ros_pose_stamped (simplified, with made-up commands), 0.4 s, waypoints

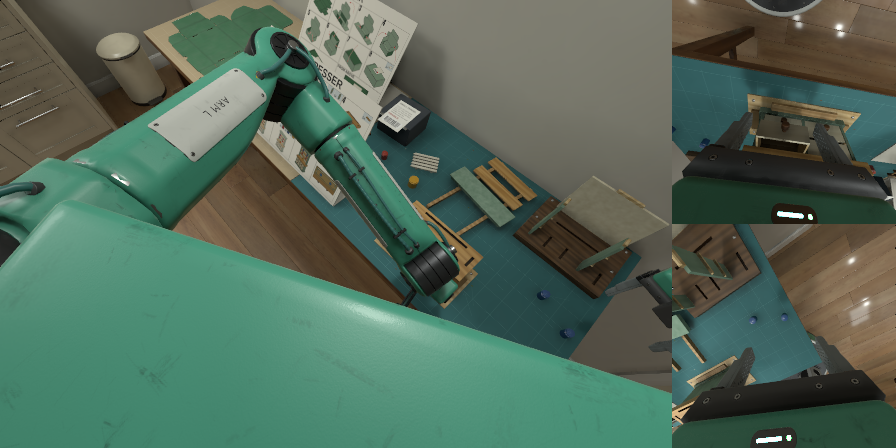R 381 -444 200, 1 0 -100, -77 -64 -1, 90. L 378 -102 88, 28 -16 -95, 51 86 0, 90. Base. Camera 115 17 752, 44 15 -88, 32 -95 0
right_pose: {position: {x: 0.3814, y: -0.4445, z: 0.2003}, orientation: {x: -0.906, y: 0.424, z: -0.004, w: 0.002}}
right_gripper: {position: 0.0902}
left_pose: {position: {x: 0.3779, y: -0.1020, z: 0.0882}, orientation: {x: 0.258, y: 0.952, z: -0.043, w: 0.156}}
left_gripper: {position: 0.0901}
base: {forward: 0.0000, left: 0.0000, turn_left: 0.000}

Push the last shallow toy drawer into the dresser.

right_pose: {position: {x: 0.3813, y: -0.4446, z: 0.2003}, orientation: {x: -0.906, y: 0.424, z: -0.005, w: 0.002}}
left_pose: {position: {x: 0.3433, y: -0.1246, z: 0.0889}, orientation: {x: 0.259, y: 0.956, z: -0.033, w: 0.134}}
base: {forward: 0.0000, left: -0.0001, turn_left: 0.000}
